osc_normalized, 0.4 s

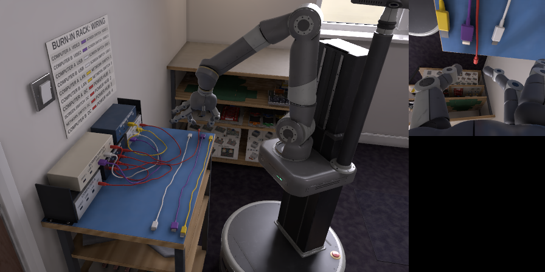R 318 -330 39, 0 -28 -96, 90 -41 12, 48, tips 0 -45 176, 30 122 159, 0 25 178, -30 124 158. Base. Camera 811 855 756, -34 -78 -52, -92 38 3

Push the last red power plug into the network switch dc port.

[0.001, 0.008, -0.020, -0.074, -0.008, 0.022, 0.67, 0.000, 0.088, 0.001, 0.000, 0.000, 0.000, 0.000, 0.000, 0.001, 0.000, 0.000, 0.000, 0.000, 0.000, 0.000]
